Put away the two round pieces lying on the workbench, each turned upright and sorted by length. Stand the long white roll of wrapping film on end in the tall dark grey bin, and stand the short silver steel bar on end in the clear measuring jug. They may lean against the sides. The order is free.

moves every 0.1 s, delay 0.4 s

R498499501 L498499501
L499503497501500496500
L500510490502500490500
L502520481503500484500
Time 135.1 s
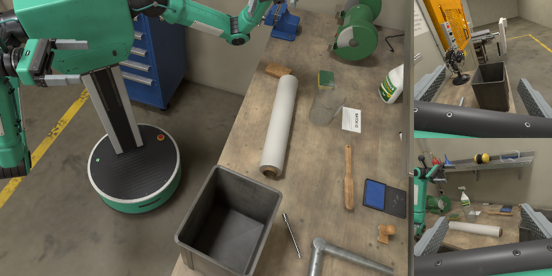C555 R425623391599507509509496400110e343707372 L539625445473507404413542528110e528705529

L504529474504501478500
L507536470504502473500
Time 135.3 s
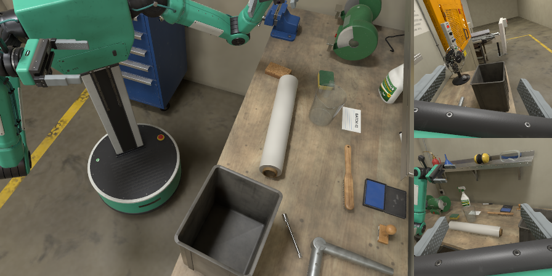C555 R425623391599507509509497400110e343707372 L539626444473508404414543528110e528705529

L508540468505502470500
L508542468506504469500
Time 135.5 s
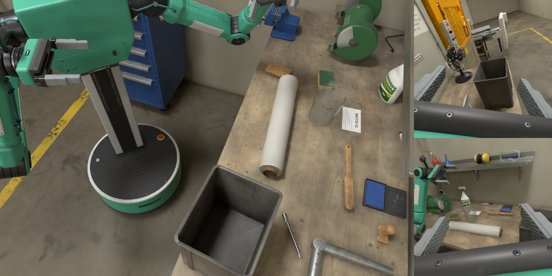C555 R425623391599507509509496400110e343707372 L540628442474511404418549528110e528704529

L508542470506505468500
L509543473506507468500
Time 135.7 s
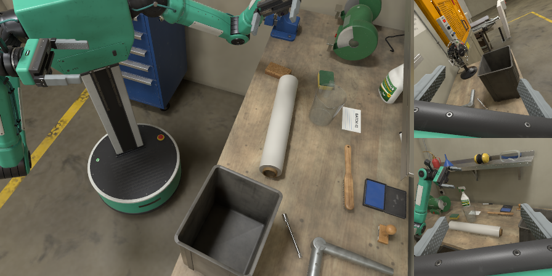C555 R425623391599507509509496400110e343707372 L542637434476520405431565532110e528704529

L510544477506508469500
L510542482506509470500
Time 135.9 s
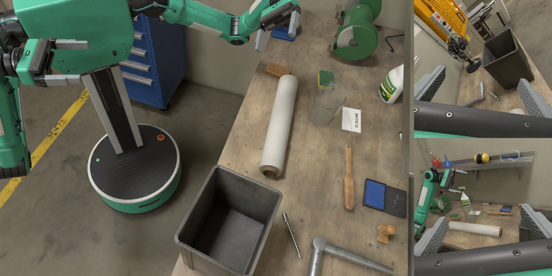C555 R425623391599507509509496400110e343707372 L544647427479529407448577536110e529704529

L510541486507510470500
L510541492507512471500
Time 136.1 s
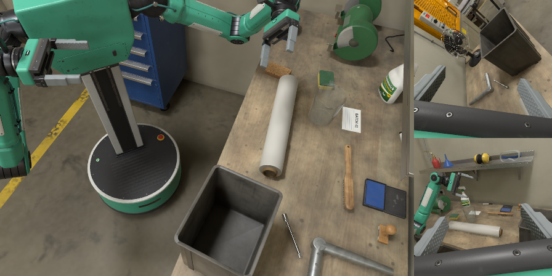C555 R425623391599507509509496400110e343707372 L546656421482537409469586541110e529703529

L510540497507513471500
L510539504507514472500
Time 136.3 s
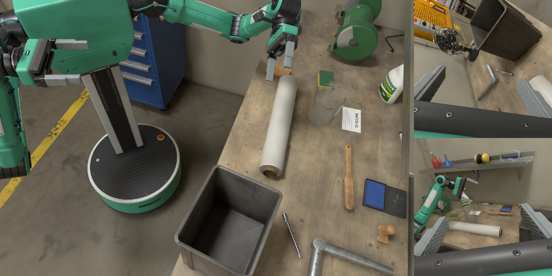C555 R425623391599507509509496400110e343707372 L549665417485545412491588546110e529702529

L510537509507515472500
L510535515507516473500
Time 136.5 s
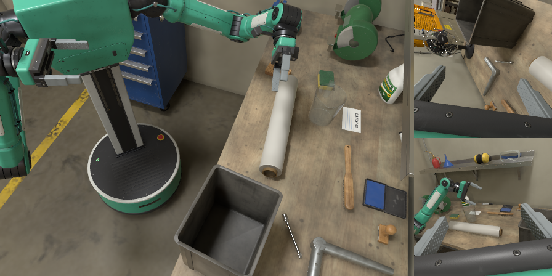C555 R425623391599507509509496400110e343707372 L551674414488552415513585550110e530701530

L510533520507517474500
L510533525507518474500
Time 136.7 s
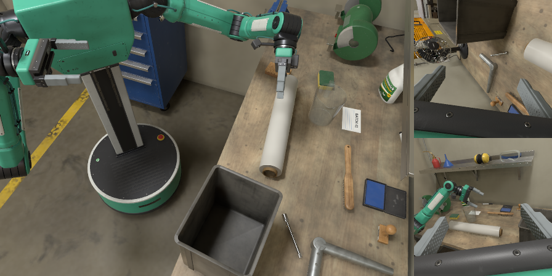C555 R425623391599507509509496400110e343707372 L554682415491558419536578552110e529701532

L509531529507519475500
L508529533507520475500
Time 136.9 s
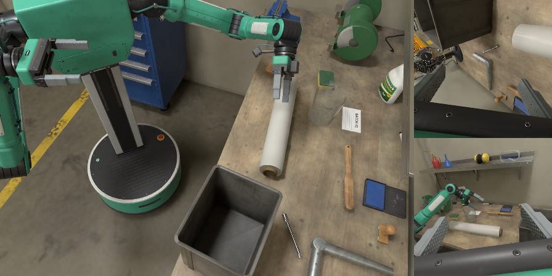C555 R425623391599507509509496400110e343707372 L556690417494563423556566550110e528701535

L508527535507521476500
L508526536507522477500
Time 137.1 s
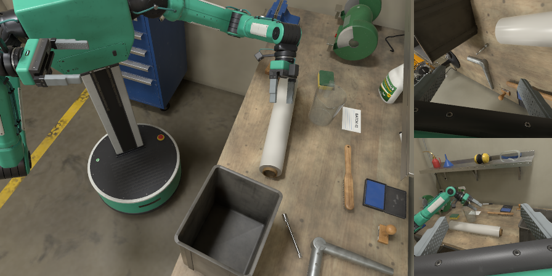C555 R425623391599507509509496400110e343707372 L558695421495567426569556546110e528701537

L508525536507522478500
L507525534507522478500
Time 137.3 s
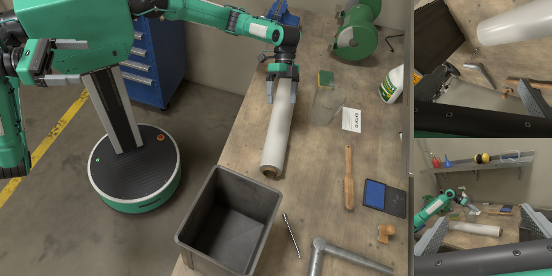C555 R425623391599507509509496400110e343707372 L561704429499572430587536535110e524702543

L506524530507523478500
L505522524506522480500
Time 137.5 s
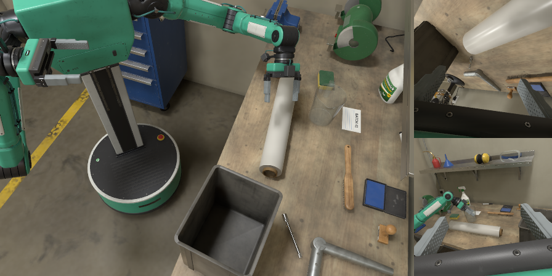C555 R425623391599507509509496400110e343707372 L562708434500574433594523525110e523703546

L505520517506520483500
L503517509504516487500
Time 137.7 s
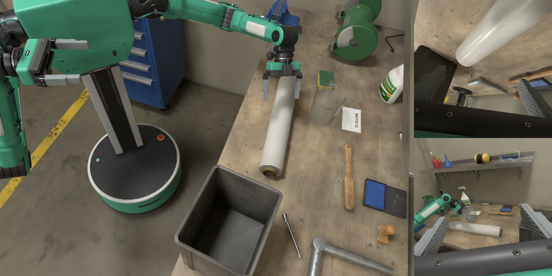C555 R425623391599507509509496400110e343707372 L565715443502578437600503506110e518704553

L502514503503510491500
L501511501502505495500
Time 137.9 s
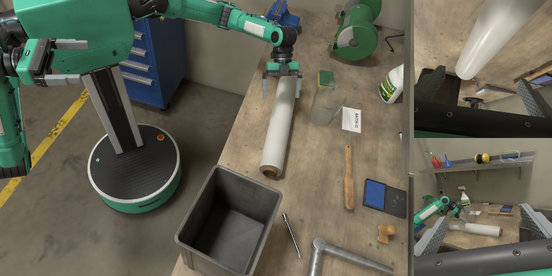C555 R425623391599507509509496400110e343707372 L566720448504580440599488490110e516705556

hold
hold
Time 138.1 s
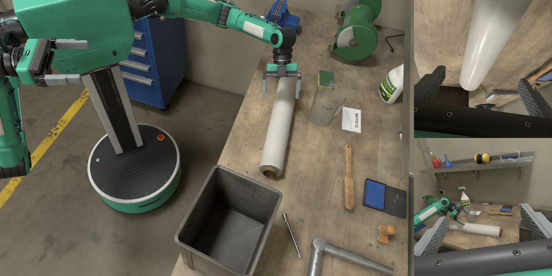C555 R425623391599507509509496400110e343707372 L567724450504581442595478477110e515704557

L498498500
hold
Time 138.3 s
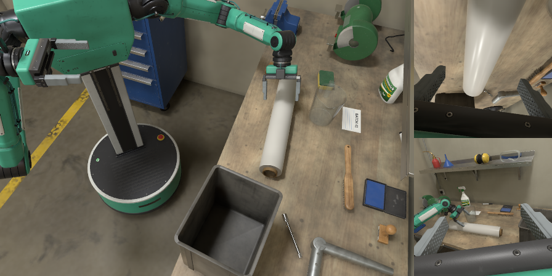C555 R425623391599507509509496400110e343707372 L568727450505582443593475472110e515704557

hold
L497497500
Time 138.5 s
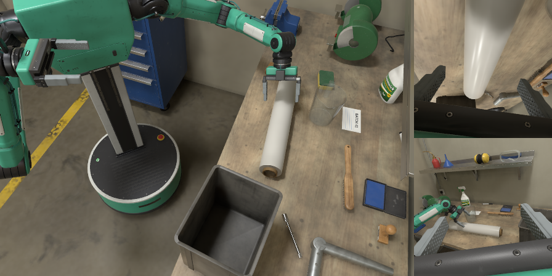C555 R425623391599507509509496400110e343707372 L568727450505582443593475472110e515704557

hold
hold
hold
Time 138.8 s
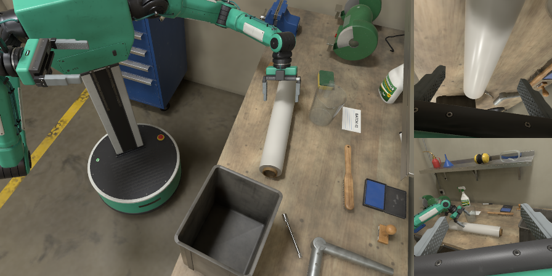C555 R425623391599507509509496400110e343707372 L568727450505582443593475472110e515704557

L500508500
L501518498
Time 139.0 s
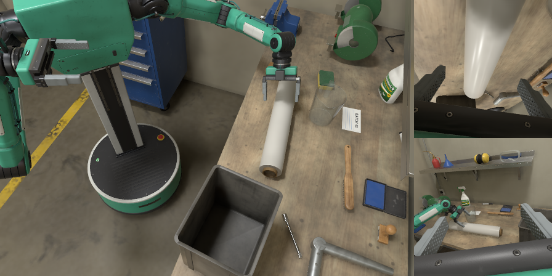C555 R425623391599507509509496400110e343707372 L567726450505582443593475472110e515704557

L502527494499501500500
L503532490
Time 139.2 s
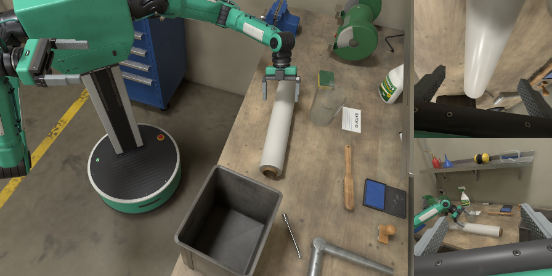C555 R425623391599507509509496400110e343707372 L567726450505582443593475472110e515704557

L503534488
L503533487
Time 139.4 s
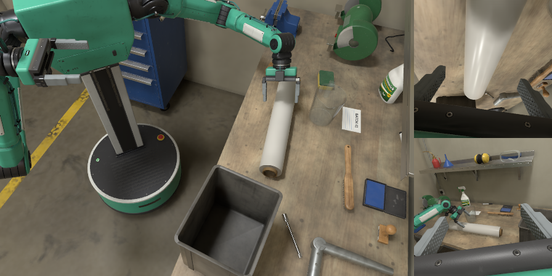C555 R425623391599507509509496400110e343707372 L568730450505582443593475472110e514705557

L503528489
L502522491500500499500
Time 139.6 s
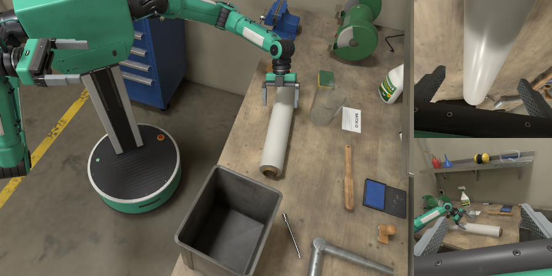C555 R425623391599507509509496400110e343707372 L569737448505582443593475472110e514707555

L501515494
L500508496
